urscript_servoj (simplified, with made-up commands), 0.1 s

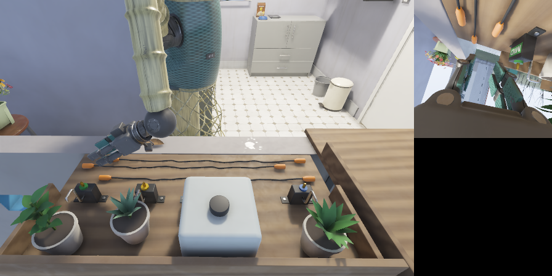R joints 140 22 -21 111 -68 -68 -26, 483 -685 116, -56 -66 -50, 76 -65 -1, 40. Torso joints 677. Camera 1051 -733 559, -59 49 -64, 64 77 0
servoj([2.4403, 0.3788, -0.3736, 1.9303, -1.1943, -1.1916, -0.4594])
rq_move(164)
set_torso([0.677])

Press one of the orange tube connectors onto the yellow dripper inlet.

servoj([2.3991, 0.3933, -0.3673, 1.9036, -1.2018, -1.1780, -0.4482])
